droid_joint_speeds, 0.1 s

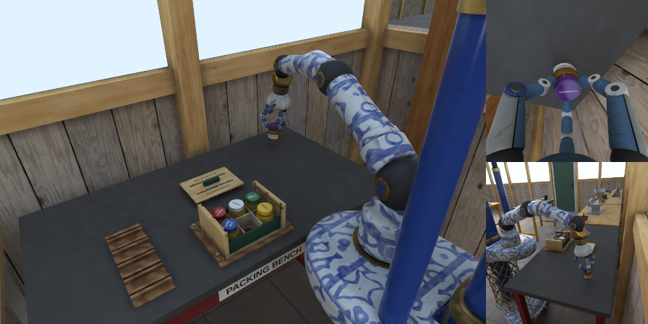R joints 18 60 5 44 -1 66 -15, 716 -174 102, 19 1 -98, 98 0 19, 37, tips 0 -27 145, 24 14 145, -22 13 145. Torso joints 544. Base. Camera -235 567 660, 73 -45 -52, -54 -84 -5

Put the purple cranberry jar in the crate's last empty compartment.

[0.00, -0.09, 0.00, 0.01, 0.00, 0.07, 0.00, 0.84, 0.000, 0.000, 0.000, 0.000, 0.000, 0.000, 0.000, 0.000, 0.000, 0.001, 0.000, 0.000, 0.00]
